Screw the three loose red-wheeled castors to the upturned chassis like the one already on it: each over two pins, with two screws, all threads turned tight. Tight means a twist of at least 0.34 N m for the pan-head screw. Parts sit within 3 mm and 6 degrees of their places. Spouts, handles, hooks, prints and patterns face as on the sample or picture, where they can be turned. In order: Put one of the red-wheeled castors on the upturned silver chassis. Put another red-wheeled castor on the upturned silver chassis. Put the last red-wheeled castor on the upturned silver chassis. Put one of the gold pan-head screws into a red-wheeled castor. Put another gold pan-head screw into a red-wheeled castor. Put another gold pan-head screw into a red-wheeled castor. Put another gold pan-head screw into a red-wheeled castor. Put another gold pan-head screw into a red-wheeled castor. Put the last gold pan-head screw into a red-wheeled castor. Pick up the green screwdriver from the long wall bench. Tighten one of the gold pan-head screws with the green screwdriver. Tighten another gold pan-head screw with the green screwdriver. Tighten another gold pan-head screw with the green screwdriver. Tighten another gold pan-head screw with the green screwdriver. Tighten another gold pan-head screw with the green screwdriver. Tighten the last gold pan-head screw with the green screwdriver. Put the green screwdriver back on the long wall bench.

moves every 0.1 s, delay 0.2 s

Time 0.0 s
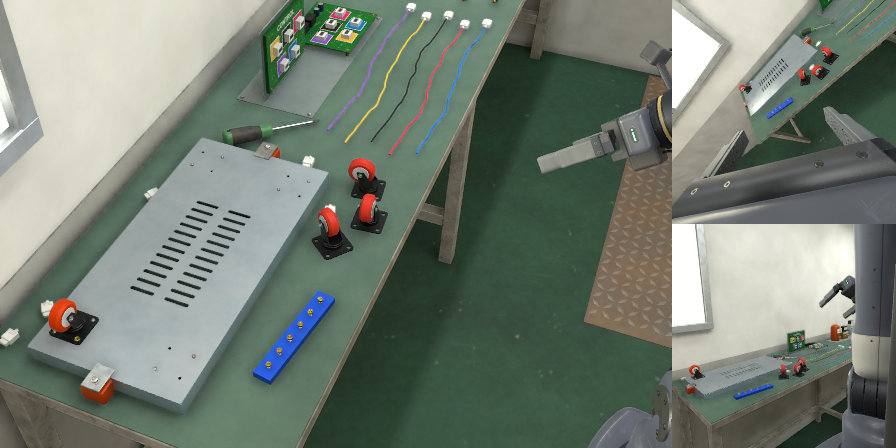C545 R572677458426562527558538572110e606623361

hold
R500497500
R500490500e500491500
R500482500e500482500
R500477501e500478500
R500476501e500479500
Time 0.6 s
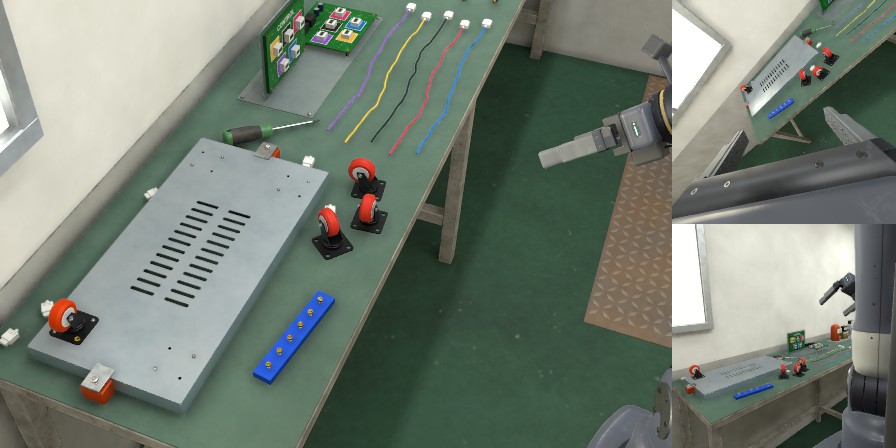C545 R572674458426562527558538572110e606622361

R500477500e500480500
R500483500e500480500
R500491501e500484502
R500498501
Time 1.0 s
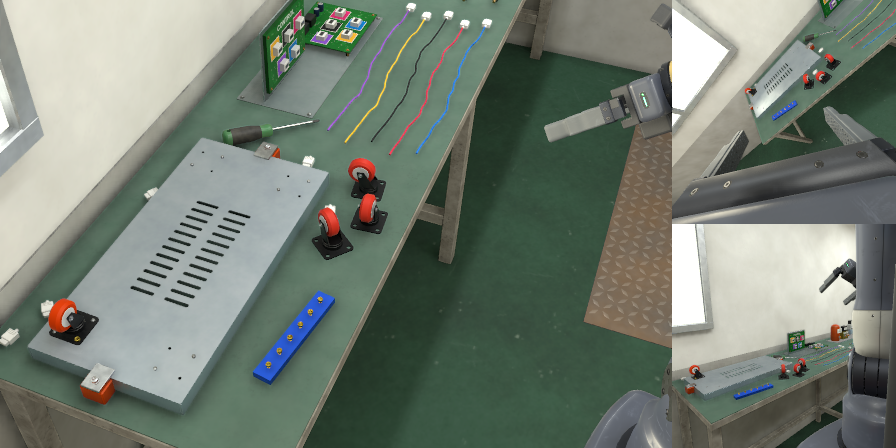C545 R572664458426562527558538572110e606613361

hold
hold
hold
hold
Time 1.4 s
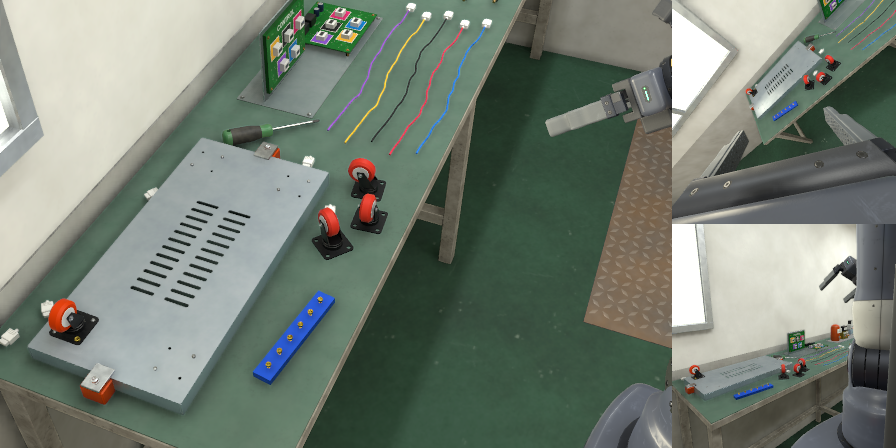C545 R572663458426562527558538572110e606609361

B503498501
B509493502
B516487504
B524481506
B531476508
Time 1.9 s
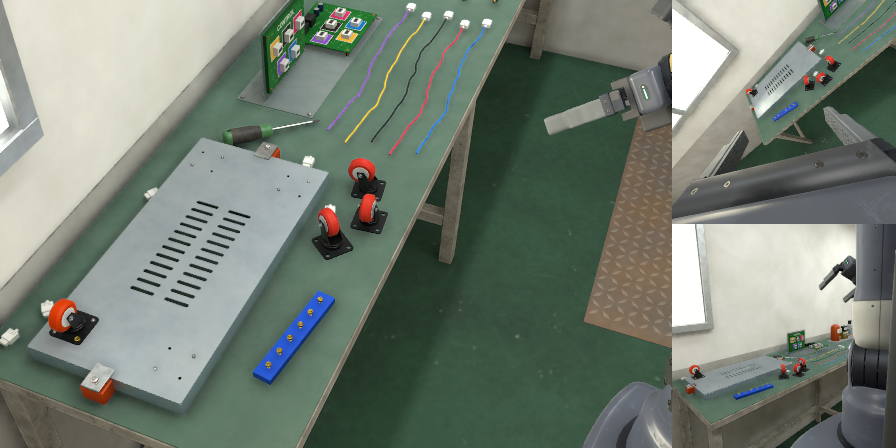C545 R571662459426561527558538572110e605609363

B537471510
B542467511
B546464512
B550461513
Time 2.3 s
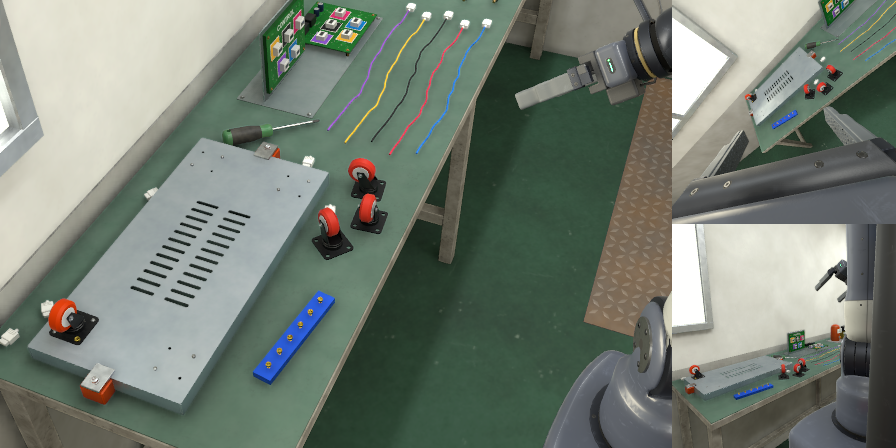C545 R563662474425561526556538574110e599609378

B552459514
B553458514
B553458514
B553459514
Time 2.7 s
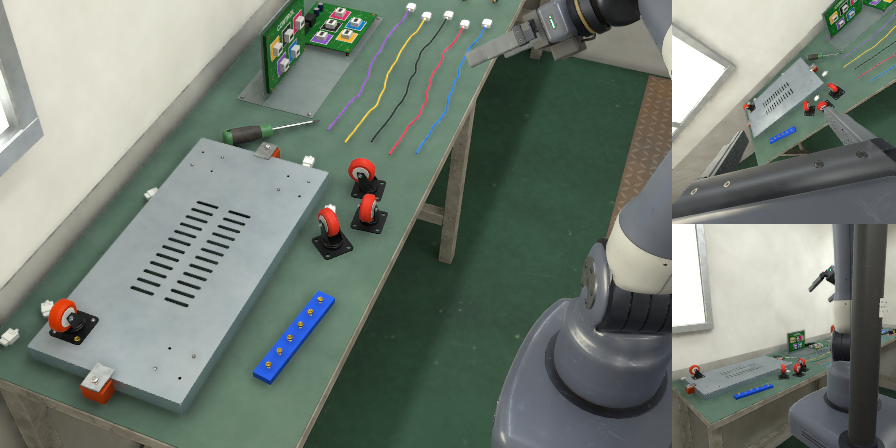C545 R550662497424562522553538576110e590609403

B552460513
B548463512
B544465512
B539469511
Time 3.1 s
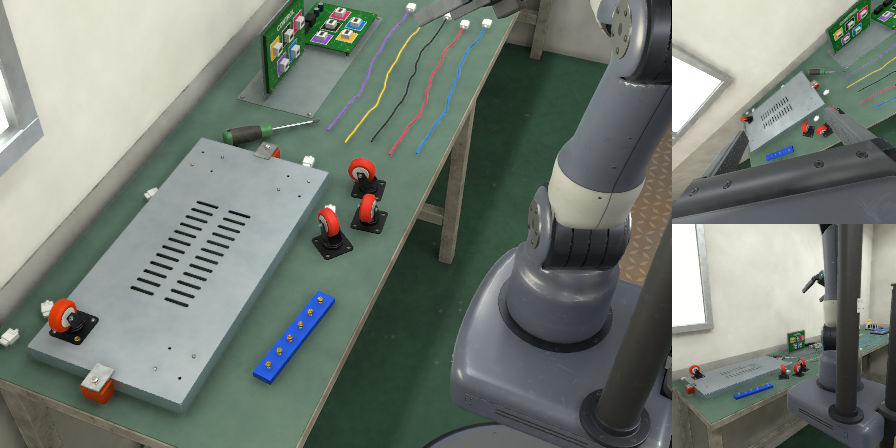C545 R534662522424562519550538578110e578609429

B534473509
B528479507
B520484505
B512490503
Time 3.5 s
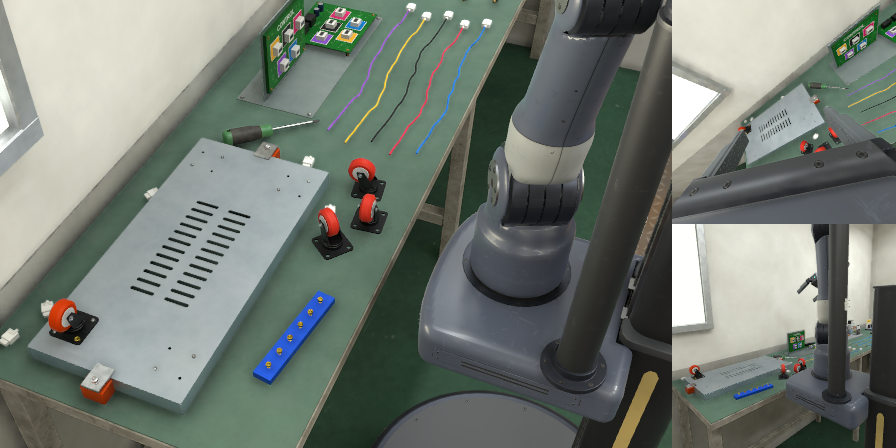C545 R521662540423562517547538579110e569609448

B505496501
hold
hold
hold
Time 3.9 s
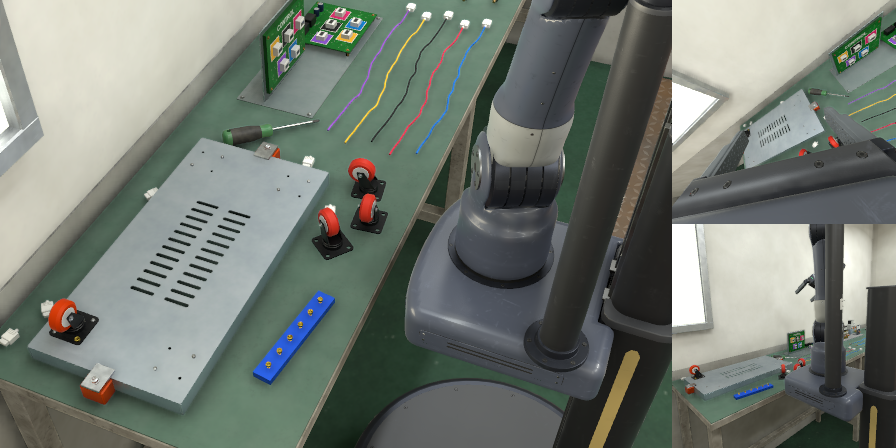C545 R517663546423562516547538580110e565609455

hold
R499508501501499498460
R499517500502498497460
R498529501503497495460
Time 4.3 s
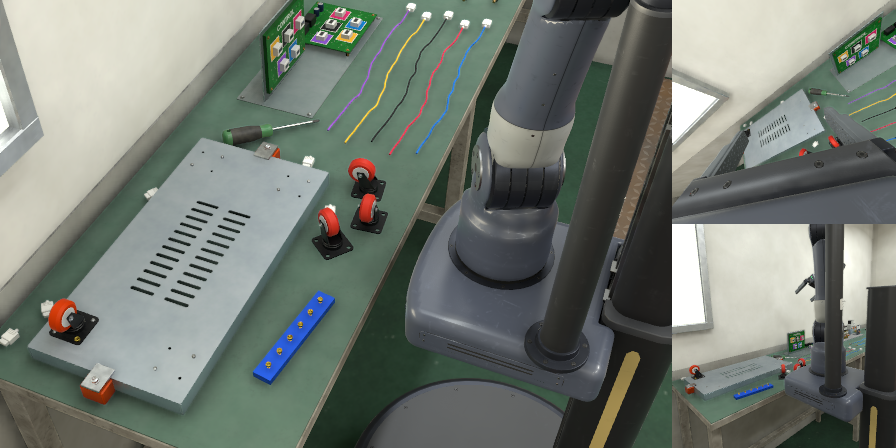C545 R517663546423562516547537580110e565609455

R497540501503496492460
R497547501504495491461
R497550501504494490500
R497551501504493490500
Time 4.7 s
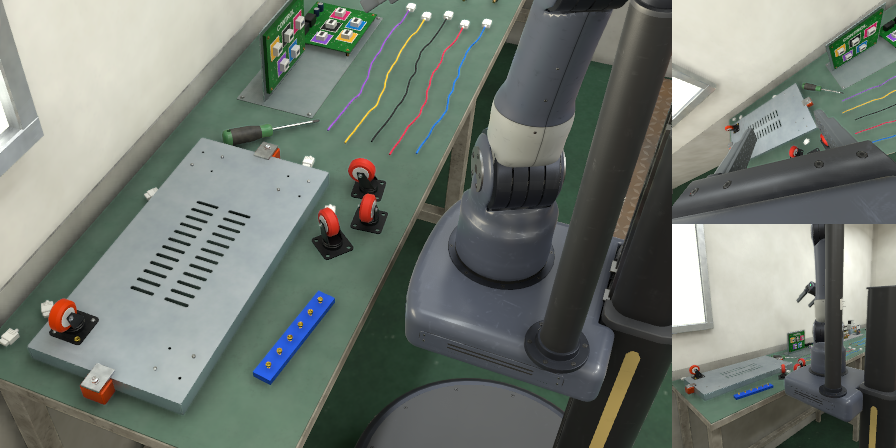C545 R516677546428568515545529584075e566607461

R497552501504493490500
R497552500504494490500
R497550500504494490500
R497551500504493490500
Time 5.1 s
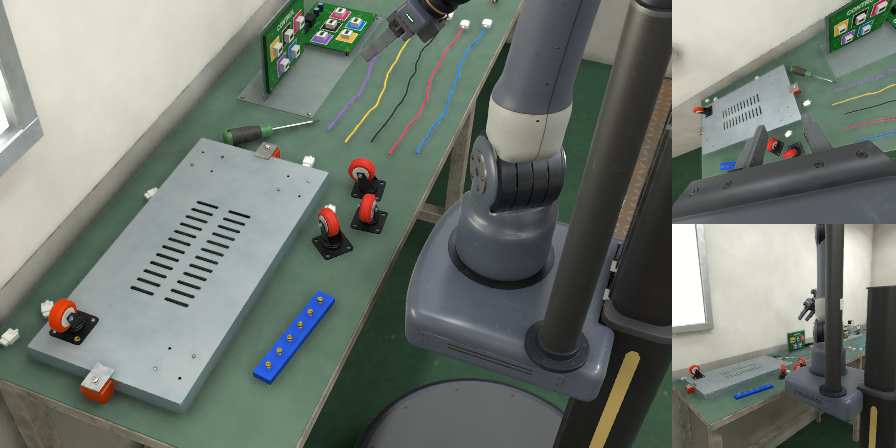C545 R515697546436576512540519589049e566606471

R497551500503493490500
R497551500503493490500
R497551500503492491500
R497548500502493491500
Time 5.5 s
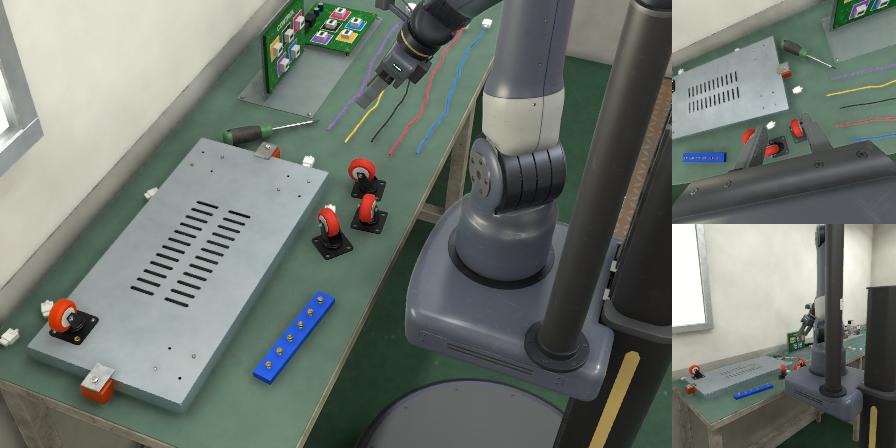C545 R513723546449585511532507595049e559607494

R498545500502494492500
R499535500502495495500
R500524500501498497500
R500511500500500499500
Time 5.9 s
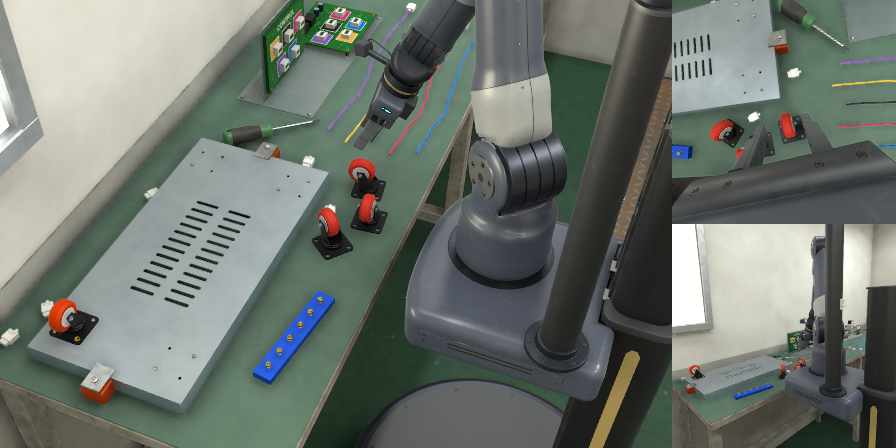C545 R512741546458590509523501597049e551612509

hold
hold
hold
hold
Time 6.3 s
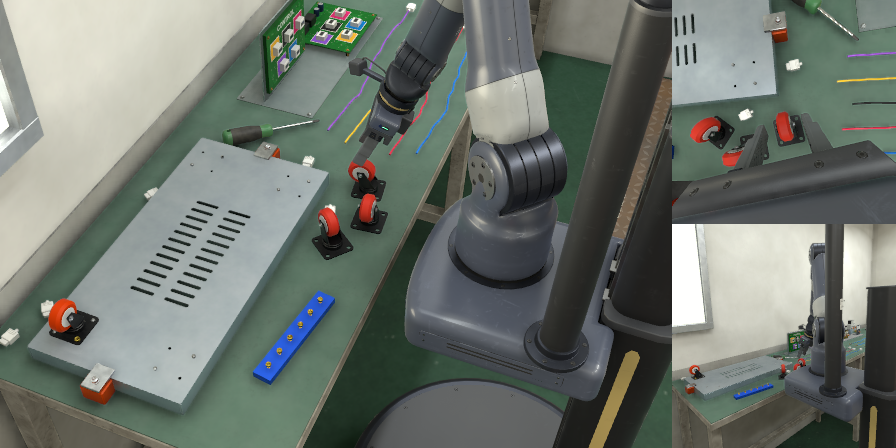C545 R512747546460591508521500598049e547615515

hold
R501509498500501500500
R502519496500502500500
R502525497
R502526498500501500500
R501524499
